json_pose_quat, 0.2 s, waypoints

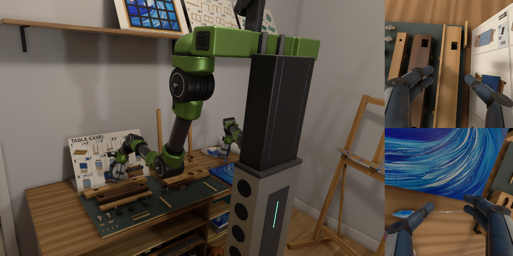R 524 -444 79, -16 34 -93, -39 84 37, 54, tips 0 -36 146, 12 35 147, -12 35 147. L 610 311 89, -6 45 -89, 100 0 -7, 60, tips 0 39 145, 12 -38 147, -12 -38 147. Base. Camera -619 762 773, 75 -59 -29, -61 -79 6
{"right": {"position": [0.524, -0.444, 0.079], "rotation": [0.042, 0.211, -0.959, -0.185], "gripper": 0.054, "thumb": [0.000, -0.036, 0.146], "index": [0.012, 0.035, 0.147], "middle": [-0.012, 0.035, 0.147]}, "left": {"position": [0.610, 0.311, 0.089], "rotation": [0.188, -0.693, -0.682, -0.140], "gripper": 0.060, "thumb": [0.000, 0.039, 0.145], "index": [0.012, -0.038, 0.147], "middle": [-0.012, -0.038, 0.147]}, "base": [0.000, 0.000, 0.000]}

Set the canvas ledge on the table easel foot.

{"right": {"position": [0.524, -0.444, 0.080], "gripper": 0.055}, "left": {"position": [0.610, 0.312, 0.071]}}
